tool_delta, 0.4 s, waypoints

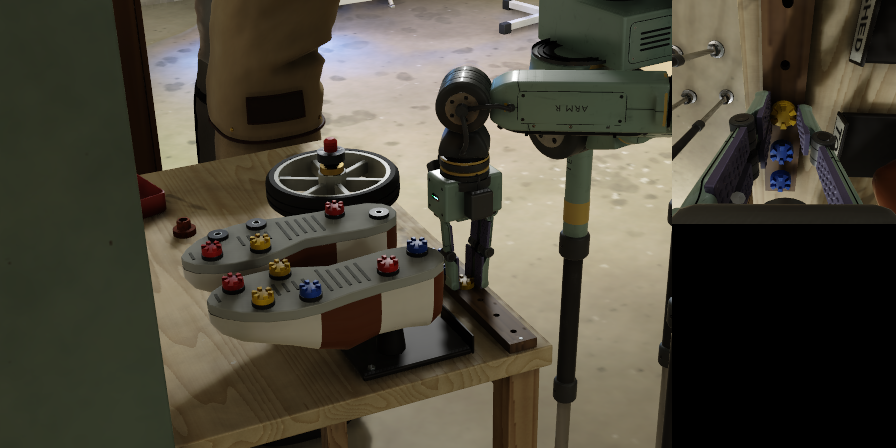R 135 722 1323, 0 100 0, -92 0 -39, 23. Base. Camera 756, -2 44 90, 100 5 0

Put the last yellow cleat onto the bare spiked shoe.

R497509378500501445494 B500500500
